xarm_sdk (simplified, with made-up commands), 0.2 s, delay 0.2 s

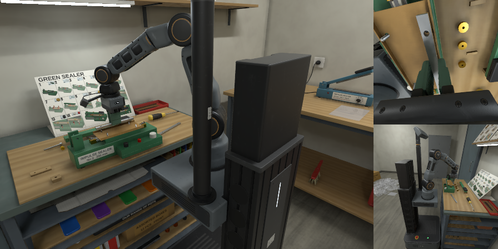R 385 212 124, 0 0 -100, 100 -4 0, 12. Base. Camera -452 576 467, 68 -62 -39, -68 -74 -2
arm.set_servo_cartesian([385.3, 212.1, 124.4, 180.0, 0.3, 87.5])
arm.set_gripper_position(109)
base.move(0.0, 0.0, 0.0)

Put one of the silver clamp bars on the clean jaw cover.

arm.set_servo_cartesian([385.2, 212.5, 115.2, 179.9, 0.3, 87.5])
arm.set_gripper_position(67)
base.move(0.1, 0.0, 0.0)
